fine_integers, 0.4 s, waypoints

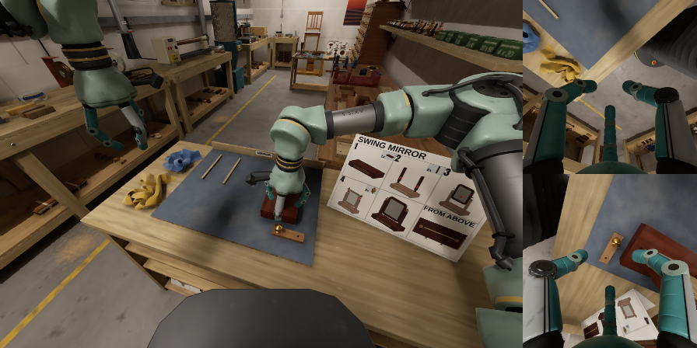R 443 -61 187, 0 1 -100, 94 -34 0, 73, tips 0 -44 147, 38 22 146, -39 23 146. L 476 293 380, 0 0 -100, -50 -86 0, 44, tips 0 30 146, 26 -15 147, -26 -15 147. Base. Head 0 41. Camera 110 1 601, 75 0 -66, 0 -100 0
44293,-6052,18658,-25625,-18011,-109,7297,0,-4438,14712,3828,2228,14645,-3858,2273,14613,47589,29339,38038,30306,-8156,16,4416,0,2975,14620,2614,-1511,14657,-2643,-1483,14674,0,0,0,-7,7194

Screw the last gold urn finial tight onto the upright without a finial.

46263,-5912,8633,-24952,-19090,-5,7357,0,-4437,14717,3860,2237,14649,-3884,2296,14617,47659,29089,38072,30310,-8155,8,4288,0,2967,14603,2582,-1546,14649,-2677,-1440,14667,0,8,-2,-1,7194
